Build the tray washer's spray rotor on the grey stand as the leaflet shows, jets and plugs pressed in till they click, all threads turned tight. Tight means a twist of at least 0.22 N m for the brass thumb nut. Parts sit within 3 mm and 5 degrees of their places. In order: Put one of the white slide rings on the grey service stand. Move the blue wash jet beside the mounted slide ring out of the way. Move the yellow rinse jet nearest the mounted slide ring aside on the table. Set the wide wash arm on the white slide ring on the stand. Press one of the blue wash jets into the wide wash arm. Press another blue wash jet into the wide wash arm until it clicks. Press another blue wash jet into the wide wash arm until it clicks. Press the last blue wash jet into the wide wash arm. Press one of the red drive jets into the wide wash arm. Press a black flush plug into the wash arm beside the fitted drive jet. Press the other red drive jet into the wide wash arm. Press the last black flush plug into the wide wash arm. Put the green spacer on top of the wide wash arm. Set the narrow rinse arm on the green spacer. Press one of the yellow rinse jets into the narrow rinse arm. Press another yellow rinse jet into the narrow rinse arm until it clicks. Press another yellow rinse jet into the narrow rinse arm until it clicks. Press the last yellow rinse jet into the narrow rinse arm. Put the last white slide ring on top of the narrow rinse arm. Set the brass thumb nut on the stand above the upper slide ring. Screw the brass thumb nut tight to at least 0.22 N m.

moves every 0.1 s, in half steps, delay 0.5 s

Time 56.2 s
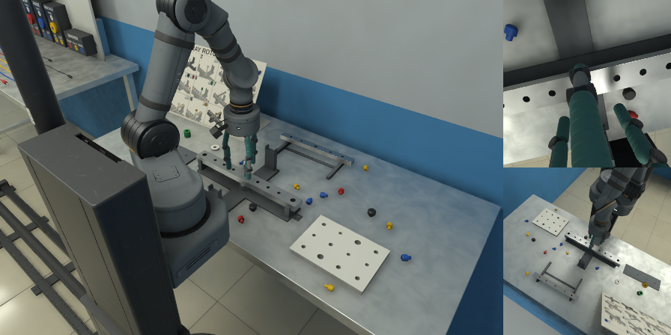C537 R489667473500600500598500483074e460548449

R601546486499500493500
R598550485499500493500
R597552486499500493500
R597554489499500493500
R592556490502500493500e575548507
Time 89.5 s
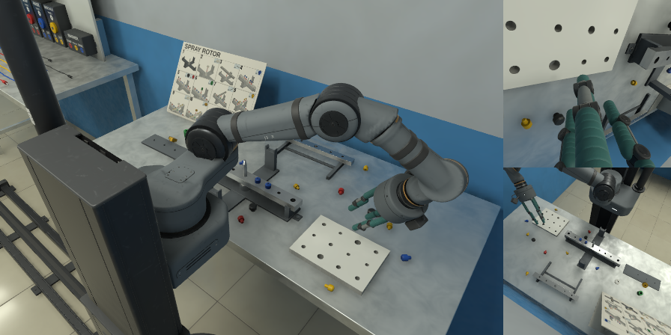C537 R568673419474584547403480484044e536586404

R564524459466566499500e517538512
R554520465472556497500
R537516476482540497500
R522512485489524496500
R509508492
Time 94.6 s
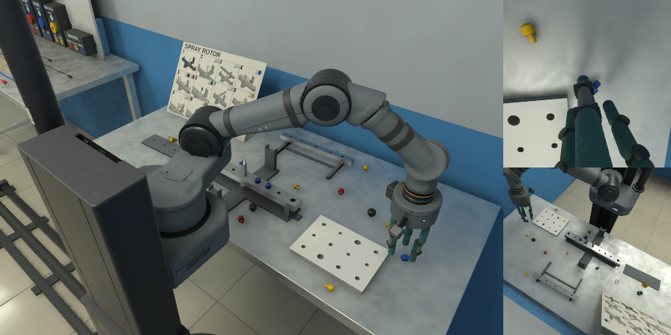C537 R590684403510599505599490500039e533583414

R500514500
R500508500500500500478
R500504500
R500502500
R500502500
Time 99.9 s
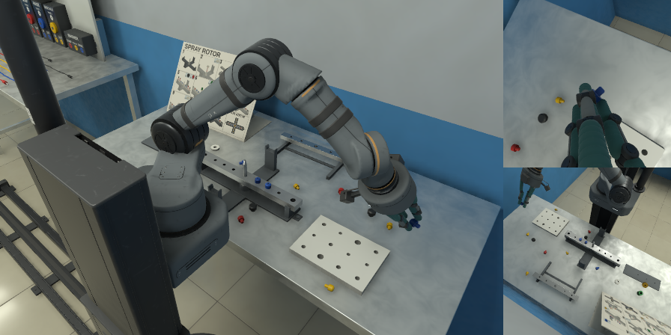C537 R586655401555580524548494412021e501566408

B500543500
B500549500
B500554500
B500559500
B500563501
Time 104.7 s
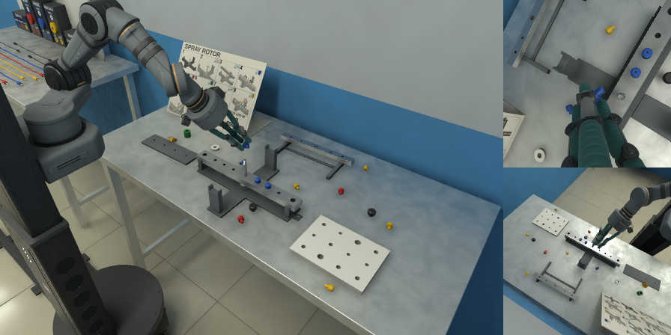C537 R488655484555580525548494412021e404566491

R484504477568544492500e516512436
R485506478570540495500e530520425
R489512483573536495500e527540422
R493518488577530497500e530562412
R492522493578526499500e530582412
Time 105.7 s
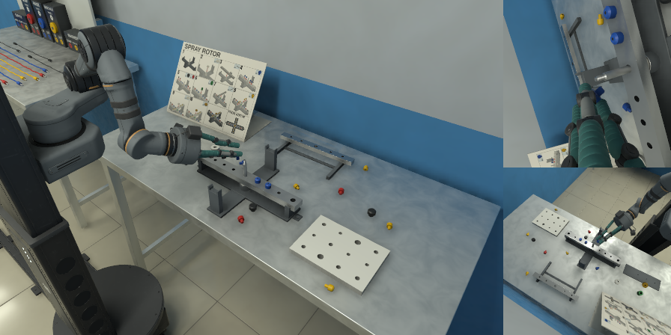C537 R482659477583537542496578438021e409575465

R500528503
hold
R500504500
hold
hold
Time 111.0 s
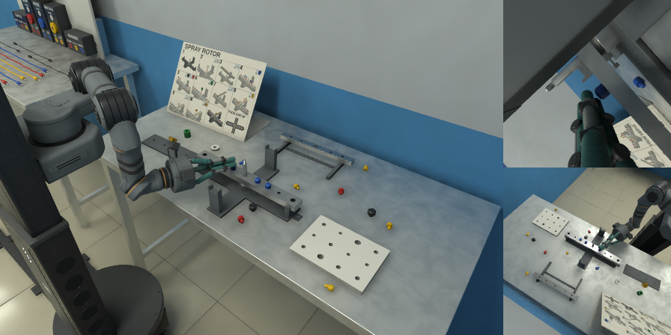C537 R479673482588509546493600493003e414608449

R502518499
R502518499
hold
R502514499
R502508499
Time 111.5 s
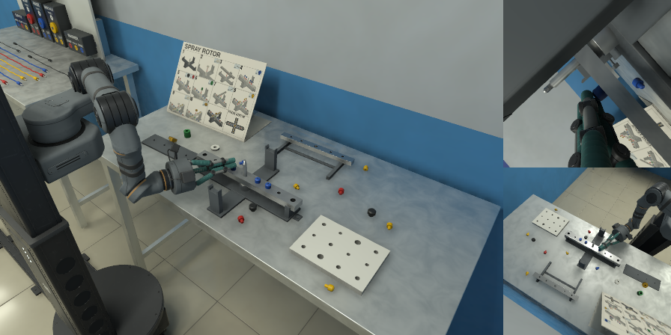C537 R479674482588507546495600494003e414610449

R502500499
R502494499
R500494500497502503500
hold
hold
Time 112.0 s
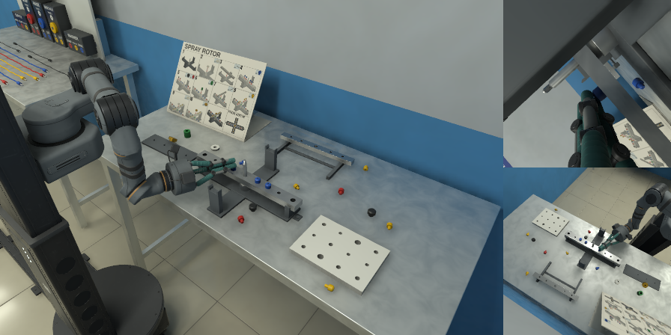C537 R479674482588507546495600495003e414610449

hold
R502492499
R500484500500500503500
R500484500494498515500
R501486502488498530540
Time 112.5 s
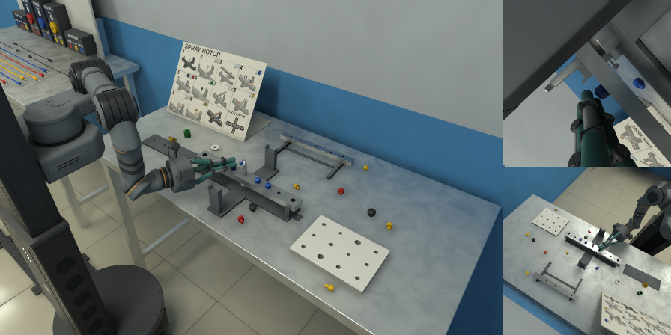C537 R479673482589509546493600493003e414608450

R503486503483500539540
R502488509479500545540
R503490513481500546500
R504492515482500548500
R505494516482502548500
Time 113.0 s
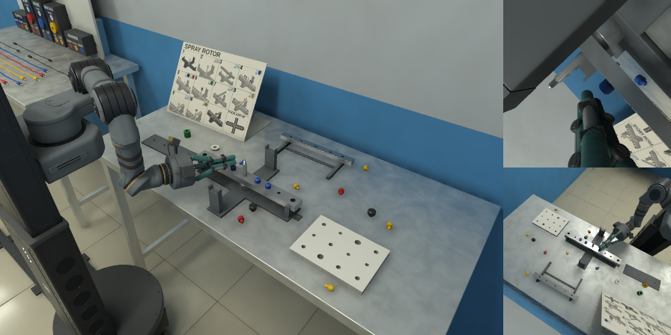C537 R479670482588514546489599491003e414601451

R507496518479502548500
R506500521479502545500
R508502519481504543500
R507504518484504538500
R507504515487504531500
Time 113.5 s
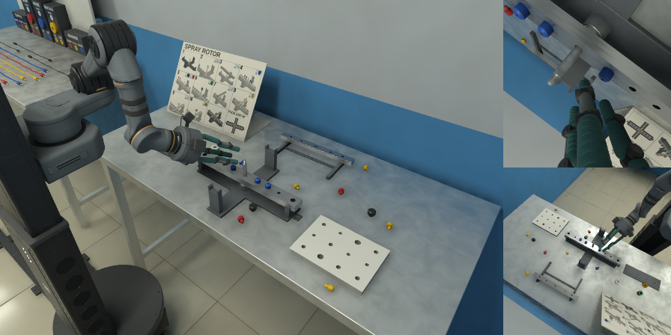C537 R480667485573556540450583476035e416570467

R505506519488504527500
R506506521490504526500
R508506522490506526500
R508508522490506526500
R507510525488506527500
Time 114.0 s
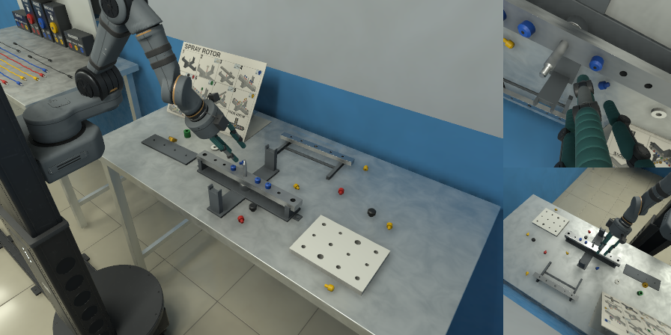C537 R482667490544586526421551465044e421554486

R512520534483508534500
R519532546480514539500
R525546554481518533500
R528554557485520523500
R521548545492516512500
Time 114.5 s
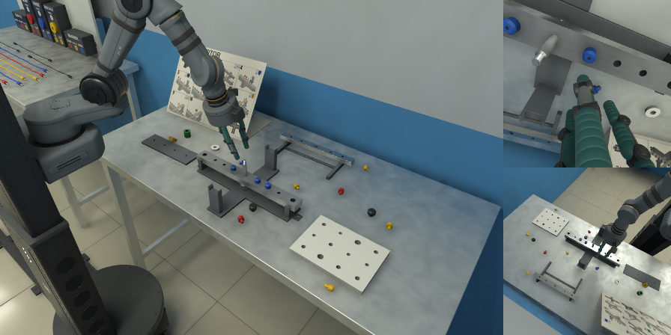C537 R484669495519597514409523465044e432555491

R513534526497512503500
R508516509
R503504503
hold
hold
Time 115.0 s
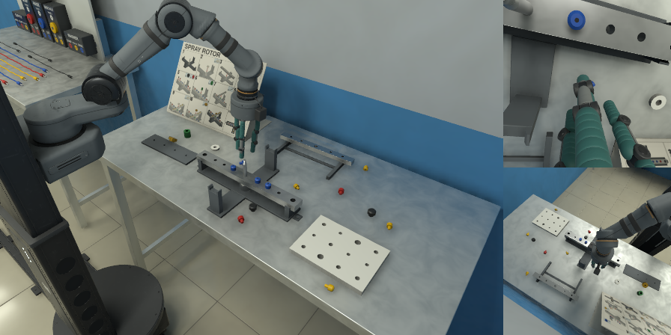C537 R490680509490600498403490478044e450574505

hold
R499502493500500500487
R499506486
R500510484
R500512490501498502500
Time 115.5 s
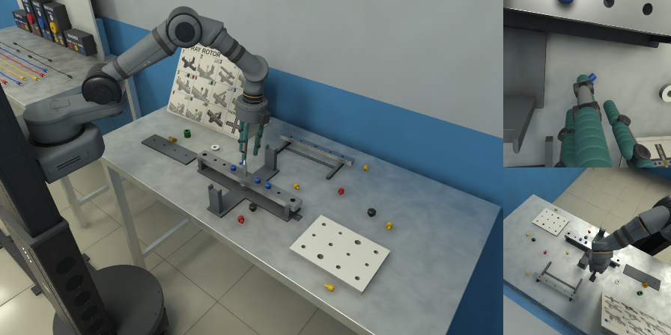C537 R491683511490599498402490482044e451576506

R499516496
R500518500
R500520500
R500518500
R500512500499500498500
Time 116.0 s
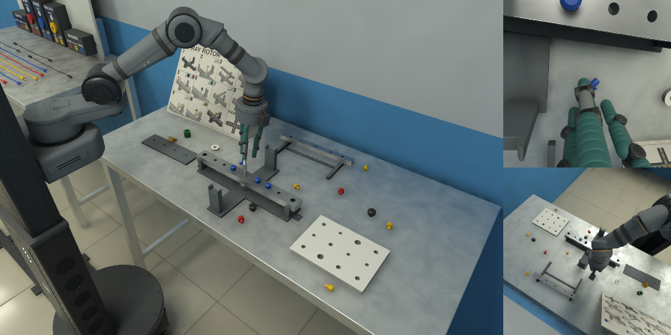C537 R491685508490599498402490481031e452577504

R500508500499500498478
R500506500
R500504500
hold
hold
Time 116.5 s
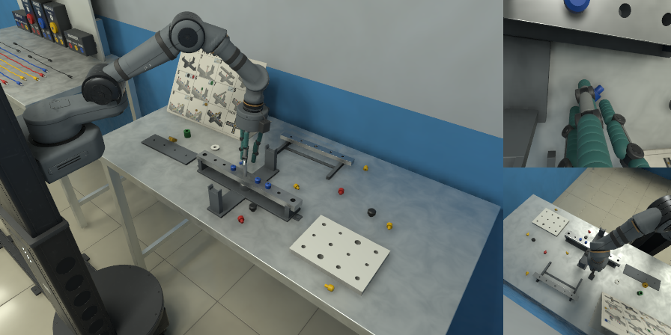C537 R491689508489599499402489481031e453579504

hold
hold
hold
hold
hold
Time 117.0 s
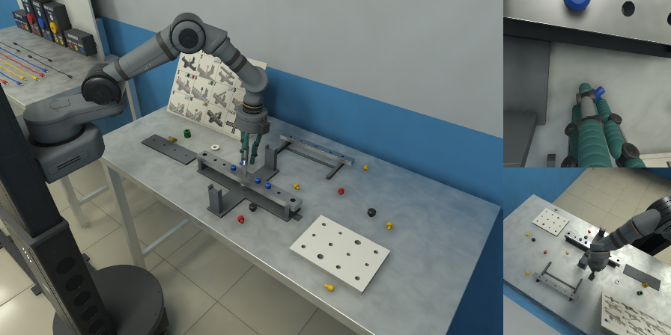C537 R491690508490599498402490481021e454580505

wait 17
R500492500
R500482500500496500500
R499476498494474499500
R496476495490450498500
R495478494486432498500
R494480492483424501500
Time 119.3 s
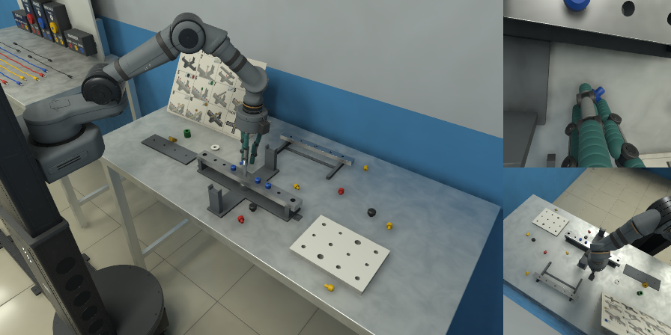C537 R491690508490599498402490481020e454580505

R491484492481422505500
R490484490479422509500
R488484489478422510500
R487486490476422514500
R487488490475424517500
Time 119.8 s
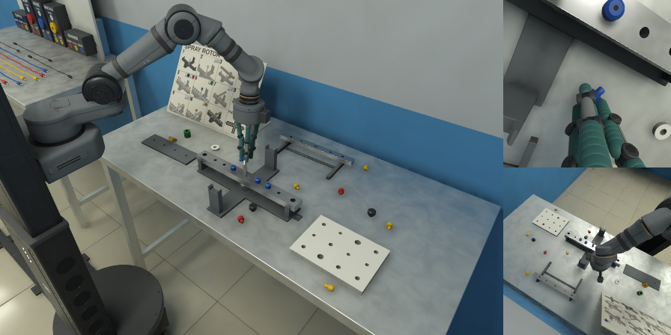C537 R490684507495599485423487438020e449574509

R488488489473426521500
R486488488473428524500
R486488488472430525500
R486488488470430529500
R486488488468432533500
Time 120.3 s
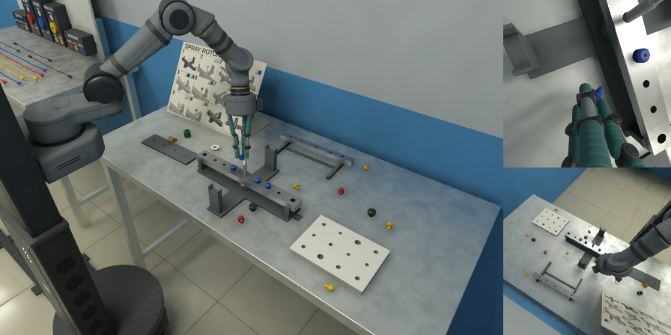C537 R487680504503594466480467408020e445571516

R486490488468434536500
R484490487466436538500
R483490488466438540500
R483490488464440542500
R483492488464444544500
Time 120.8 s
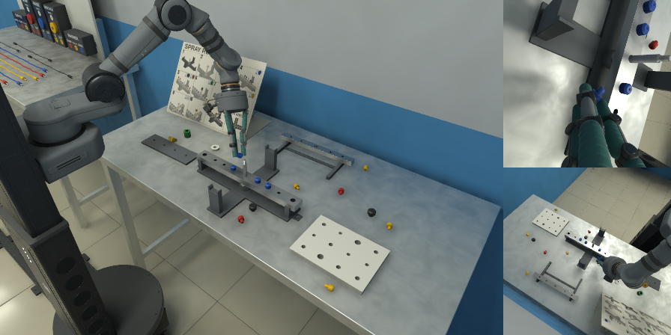C537 R484677501511584447550449430020e441570523

R486492488461446547500
R484492487460448550500
R484492490459452551500
R483492488459454554500
R483492488457456555500
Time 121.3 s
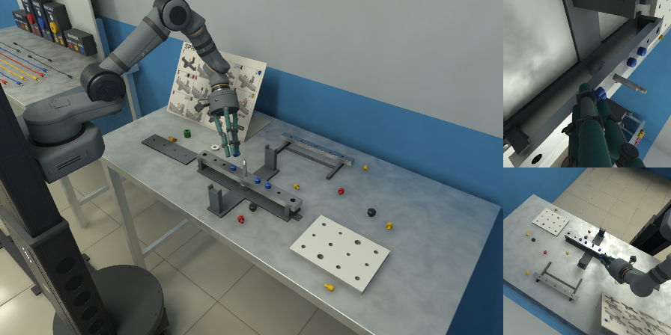C537 R479674498518569430593465490020e439573531

R483494488457460555500
R484494490457464558500
R484496490455466559500
R483496488454470560500
R481496489452474562500
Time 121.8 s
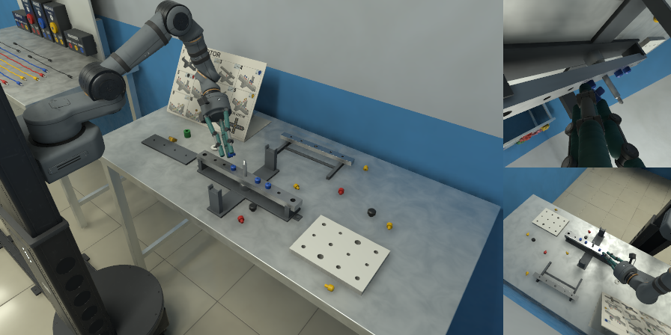C537 R475672495525551418590519539020e438580540

R484498490453476563500
R484502490455480562500
R484504490457484558500
R491504495467490542500
R495504497480494526500
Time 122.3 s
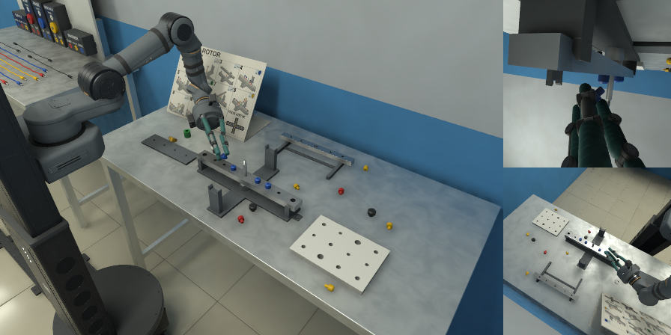C537 R470670491530530409547578541020e437590548

R497504497490498513500
hold
R500500500
hold
hold
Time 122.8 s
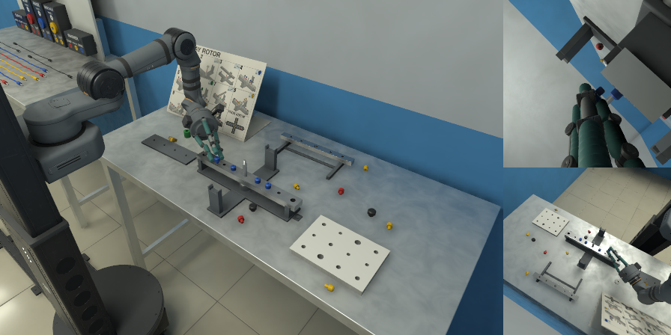C537 R467671489533511406497599511020e436604554

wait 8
R511500504
R522502508500500503500
R525504508
R521506507
R514506504
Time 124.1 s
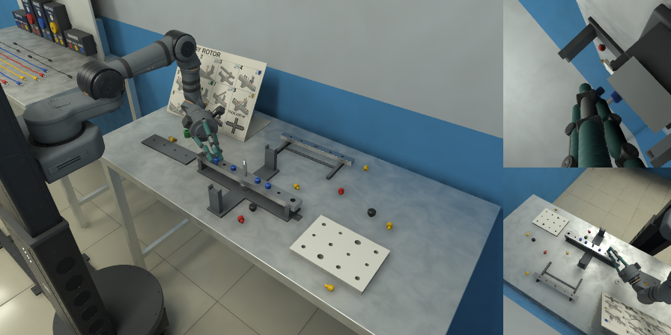C537 R467671489533510406493599508020e436605554

R508506504
R504506502
R501506502
R501506502
R500508500
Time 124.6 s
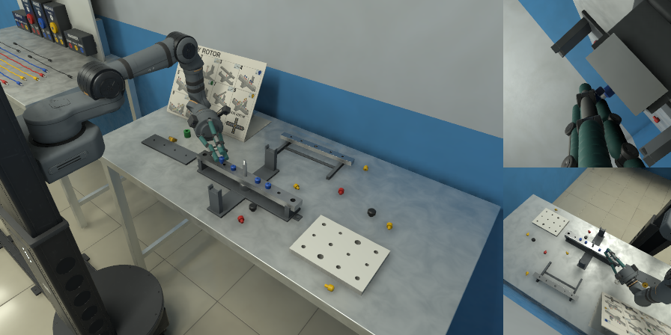C537 R471672491533510406492599508020e438607553

R500508500
R500508500
R500506500
hold
hold
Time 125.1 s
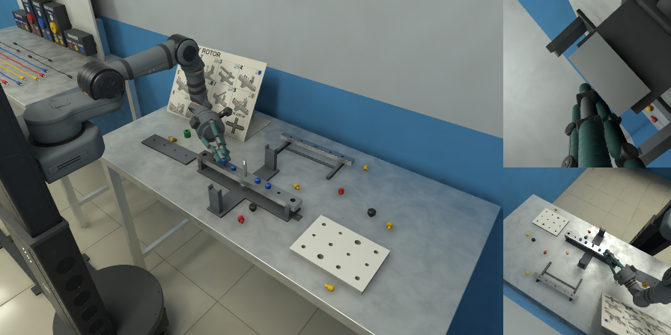C537 R472674491533510406492599508020e438609552

hold
hold
hold
hold
hold
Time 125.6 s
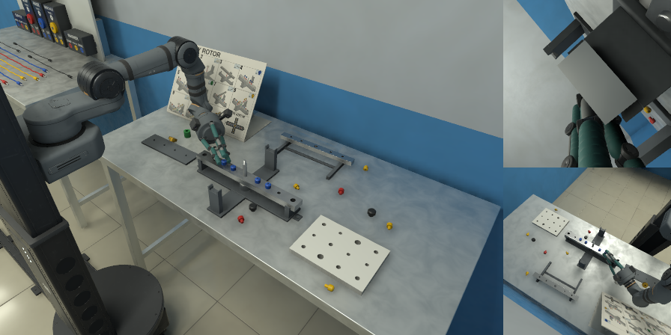C537 R472675491533510406492599508020e438610553

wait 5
R500500500502498499510
R500498500502498499508
R500490500
R500480500500500500482
R502484496
R502494493
hold
R500504500
R500508500
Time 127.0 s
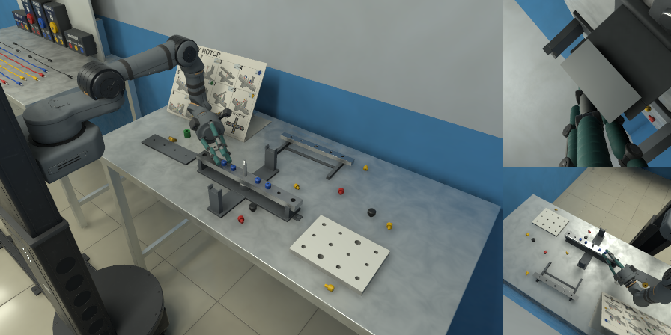C537 R472674491534511407492599509028e438609553

R500510500
R500510500
R500510500
R500512500
R500514500
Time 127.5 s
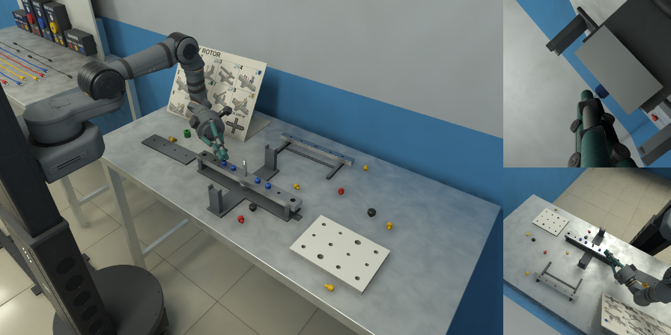C537 R473673490534511407492599509003e439607552

R500516500
R500518500
hold
hold
R500514500
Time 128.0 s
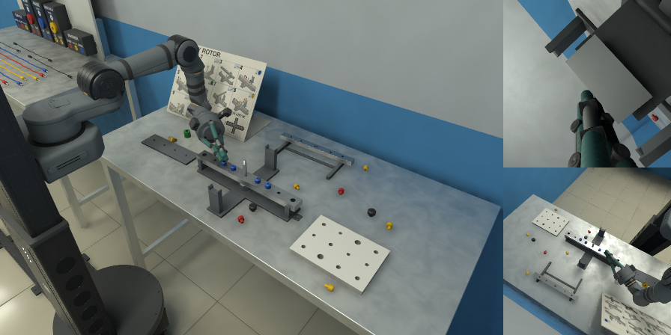C537 R473674490534510407494599508003e439609552

R500510500
R500502500
R500496500
R500494500
hold
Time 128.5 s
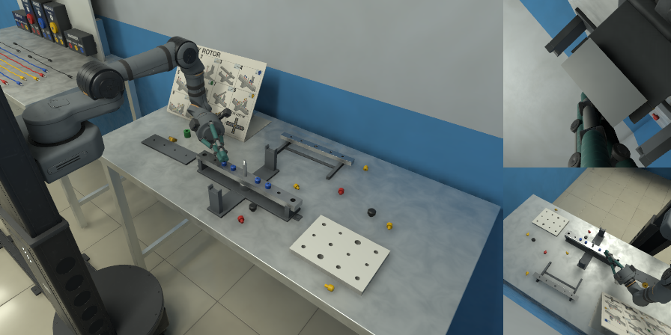C537 R473674491535508407495600507003e439610552

hold
hold
R500492500
R500482497502502496540
R502472490521504478500
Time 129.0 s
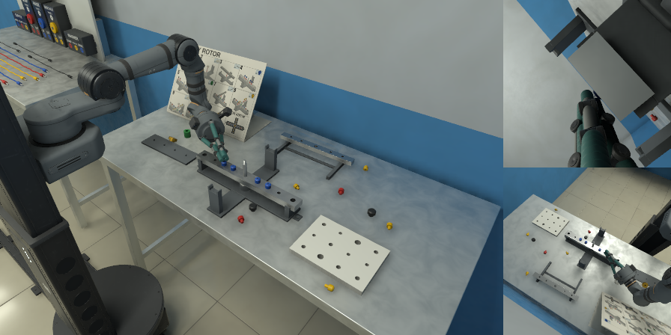C537 R473673491534511407493599509003e438608552

R506466482540510457500
R509468470551516446500
R512476460555520443500
R513484456554524446500
R515490455554530446500
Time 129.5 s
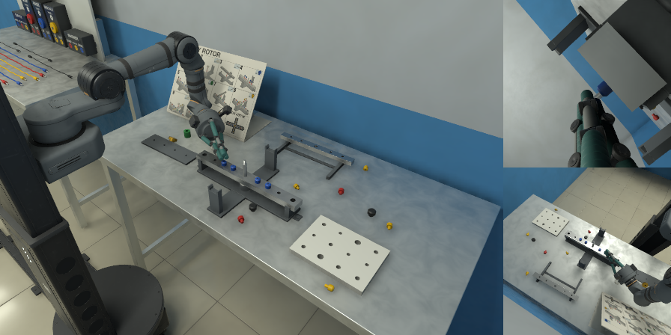C537 R473670490534512407496599511007e439601551

R514494453553534447500
R514498453551538449500
R515502452551542452500
R515506452552546453500
R514508453550548457500
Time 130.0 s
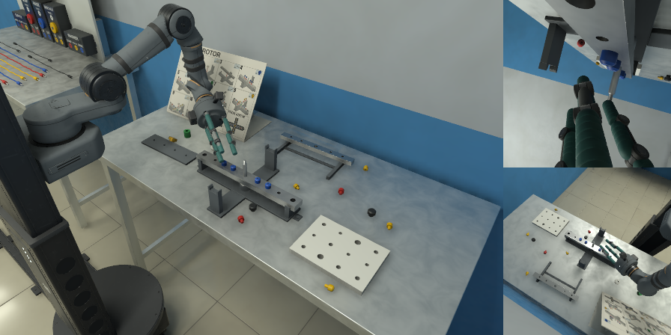C537 R475664482532537413542577548043e439580538

R514510453550552460500
R514514453548556464500
R515516455546558465500
R513520456545560469500
R512522457543562473500
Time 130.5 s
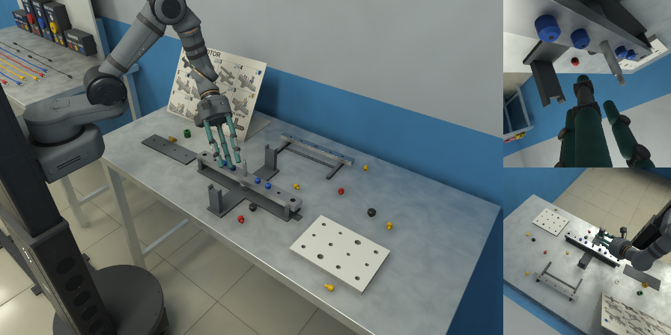C537 R479664467526565429589513544043e438561509

R512526460542564476500
R511530463542566479500
R510534464540570486500
R511538468538570490500
R508542475537568491500
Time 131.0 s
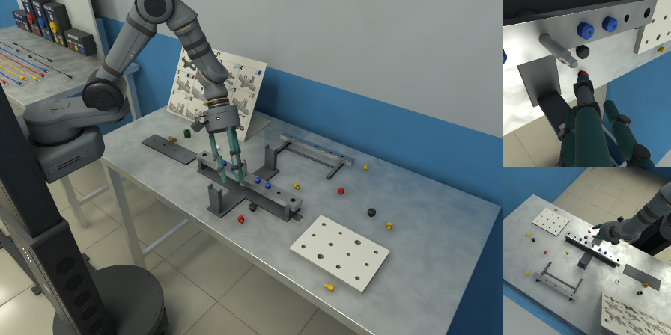C537 R482668456518584448597475493043e438557492

R503540482532564495500
R501530492524550498500
R500522497516530500500
R500512500507514499500
hold
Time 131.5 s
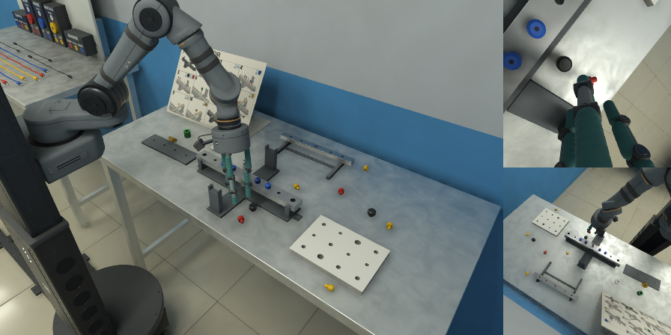C537 R485676446508596474565475428043e443560472

hold
R497506500500500500487
R495512497
R497516497
R499518498
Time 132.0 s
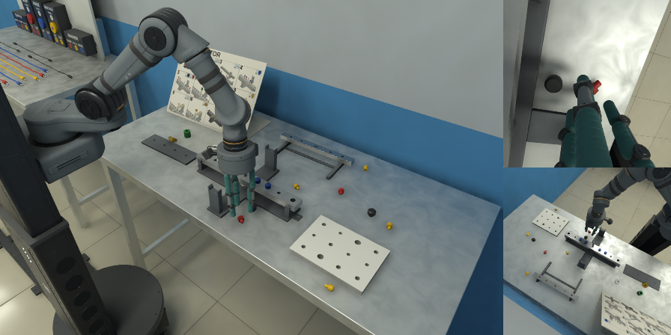C537 R486684443503599490530490405043e447566461

R500520500
R500518500
R500514500
R500510500501500502479
hold
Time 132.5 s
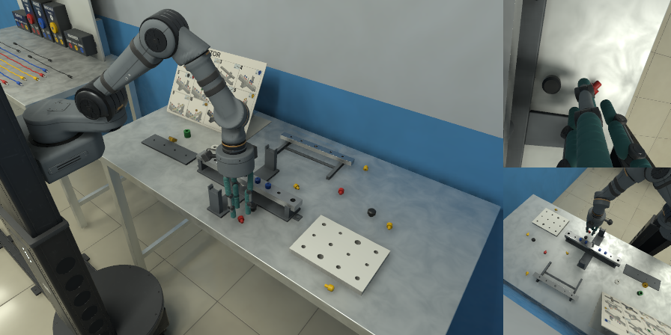C537 R486686442503599490530490405030e448567460

R500502500
hold
hold
hold
hold
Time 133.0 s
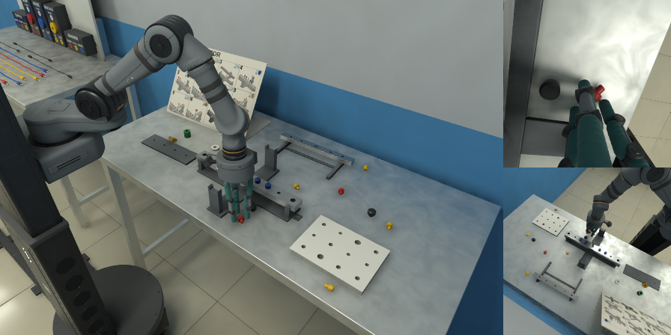C537 R486690442503600491530490405030e450570460

hold
hold
hold
hold
hold
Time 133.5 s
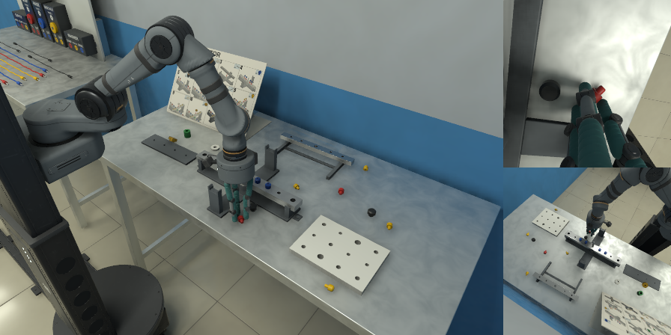C537 R486690442503600491530490405022e450570460

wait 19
R500498500
R500490500
R500482503497496500500
R496468508487476500500
R491458515477452500500
R487458526470438504500
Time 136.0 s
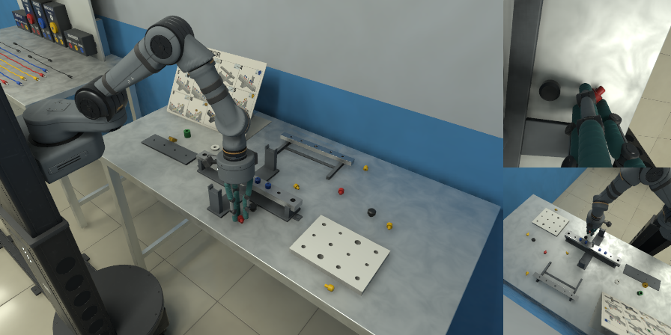C537 R486690442503600491530490405021e450570460

R483464534464430506500
R482472538460428511500
R480476542458430515500
R478478543457432519500
R477480544455434523500
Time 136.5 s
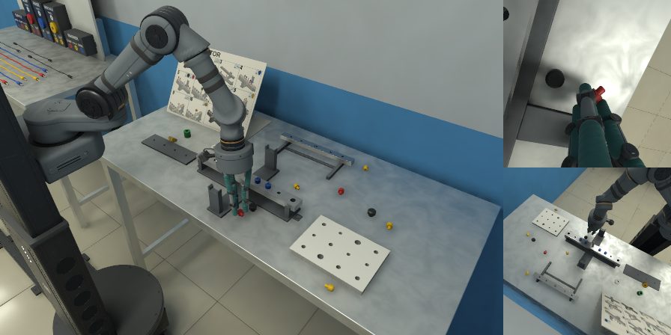C537 R485684444506598483547482413021e446564466

R478484546454436526500
R478486546454438529500
R478488546454442535500
R475490546450444537500
R476490547450448540500
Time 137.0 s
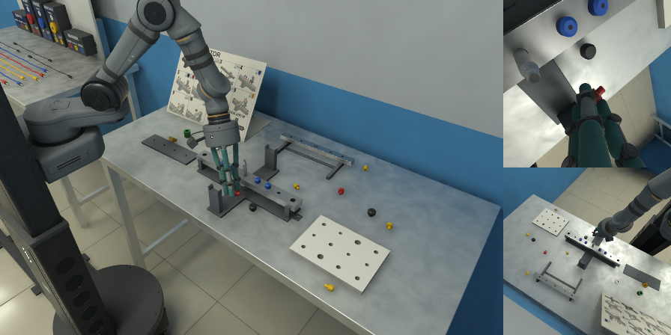C537 R479675456516587454593471477021e440559492

R475490548450452543500
R474492547449456546500
R475494546448460547500
R476496547448464550500
R475496548447468553500
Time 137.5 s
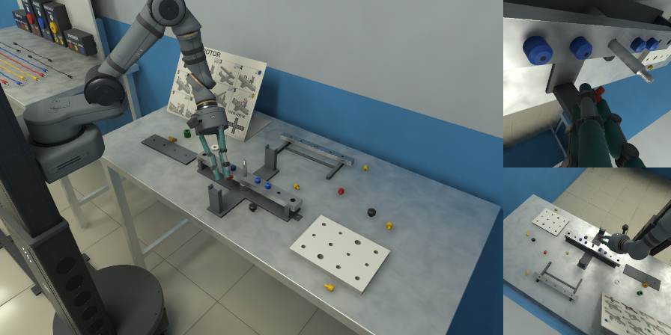C537 R473672467524570433594501534021e440564512

R475498548446472554500
R475500548445474557500
R475502546445480557500
R478504543450484553500
R484506531463490540500
